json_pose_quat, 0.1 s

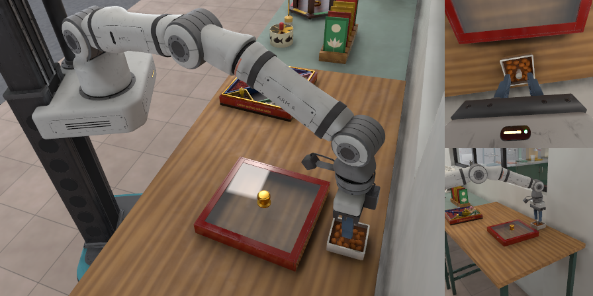R 648 -491 63, 6 -3 -100, 47 88 0, 36. Camera 442 -987 741, -5 75 -66, 100 -1 -9
{"arm": {"position": [0.648, -0.491, 0.063], "rotation": [0.031, 0.244, 0.969, -0.008], "gripper": 0.036}}

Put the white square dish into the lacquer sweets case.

{"arm": {"position": [0.648, -0.491, 0.049], "rotation": [0.031, 0.240, 0.970, -0.008], "gripper": 0.026}}
